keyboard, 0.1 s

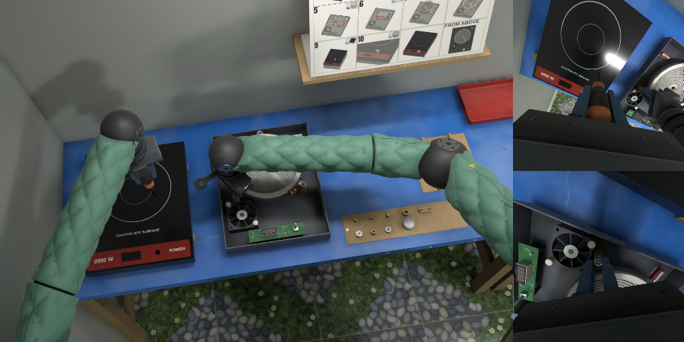R -123 1342 638, 0 100 0, -69 0 73, 14. L -324 1169 601, 0 100 0, 92 0 40, 29. Base. Camera 1415, -4 89 46, 100 5 0

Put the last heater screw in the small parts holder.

R> f1 L> x29
